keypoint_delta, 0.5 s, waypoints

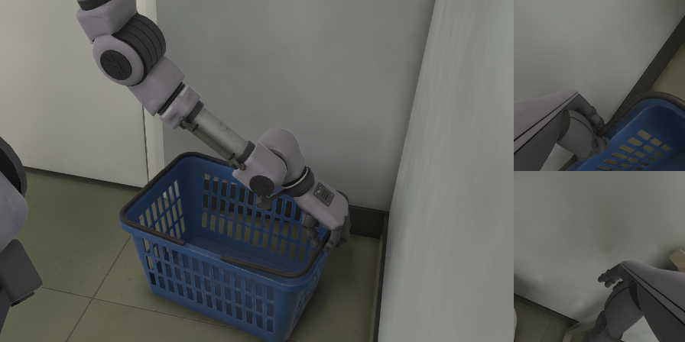R -40 350 104, 0 100 0, 93 0 -37, 96, tips 15 -12 123, 26 105 124, 5 106 125, -16 106 122, -40 102 103. L 167 818 910, 9 98 19, -90 0 43, 8, tips 15 -34 124, 21 -56 126, 5 -59 126, -12 -59 123, -29 -52 110. Base. Camera 1070, 3 58 81, 100 -4 0

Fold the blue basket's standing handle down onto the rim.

R500500500 L496430494467500516534500484t500520500i502479500m500481500r498483499l495474500 B500500500
